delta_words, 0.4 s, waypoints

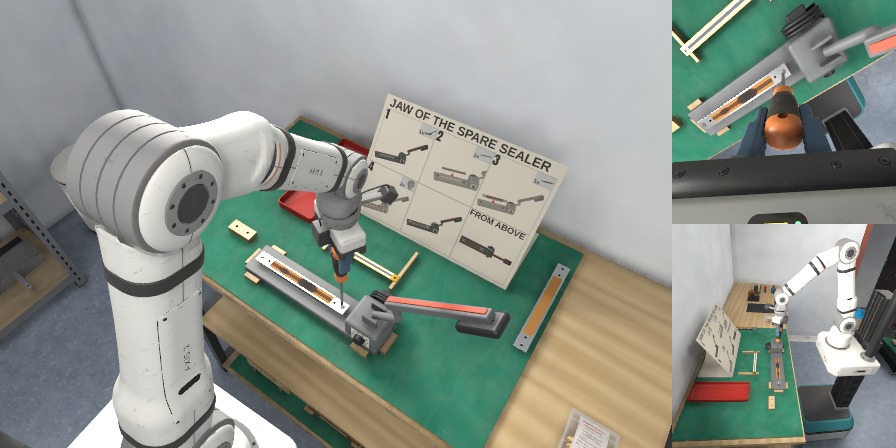R -16 753 519, -2 100 -2, 42 -1 -91, 31. Base. Camera 978, -2 78 62, 100 3 0

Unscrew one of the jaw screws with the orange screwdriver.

R right 0 cw 54 close 9 B499500500
